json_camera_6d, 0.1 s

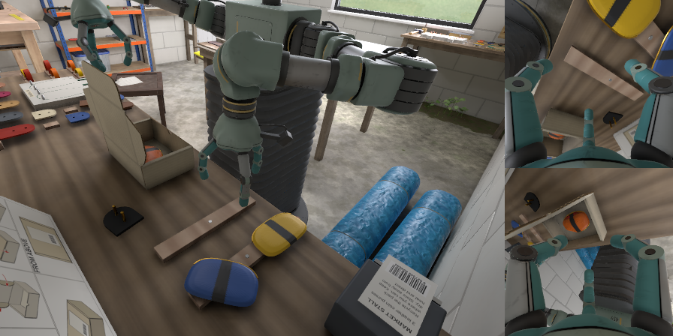R -379 -275 694, 19 92 33, 18 -37 91, 73, tips 0 -44 147, 39 22 147, -39 23 147. L -37 25 560, -9 83 55, 31 55 -78, 116, tips 0 66 147, 57 -33 147, -57 -33 147. Base. Camera 1242, 6 -80 -59
{"right": {"position": [-0.379, -0.275, 0.694], "rotation": [-0.965, 0.119, 0.233, 0.175, -0.367, 0.913], "gripper": 0.073, "thumb": [0.000, -0.044, 0.147], "index": [0.039, 0.022, 0.147], "middle": [-0.039, 0.023, 0.147]}, "left": {"position": [-0.037, 0.025, 0.560], "rotation": [0.946, -0.105, 0.306, 0.312, 0.549, -0.776], "gripper": 0.116, "thumb": [0.000, 0.066, 0.147], "index": [0.057, -0.033, 0.147], "middle": [-0.057, -0.033, 0.147]}, "base": [0.000, 0.000, 0.000]}

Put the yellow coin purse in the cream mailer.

{"right": {"position": [-0.379, -0.275, 0.694], "rotation": [-0.965, 0.120, 0.233, 0.175, -0.367, 0.914], "gripper": 0.073, "thumb": [0.000, -0.044, 0.146], "index": [0.038, 0.023, 0.146], "middle": [-0.039, 0.022, 0.147]}, "left": {"position": [-0.003, 0.050, 0.542], "rotation": [0.875, -0.221, 0.430, 0.478, 0.525, -0.704], "gripper": 0.117, "thumb": [0.000, 0.066, 0.147], "index": [0.058, -0.034, 0.147], "middle": [-0.058, -0.033, 0.147]}, "base": [0.000, 0.000, 0.000]}
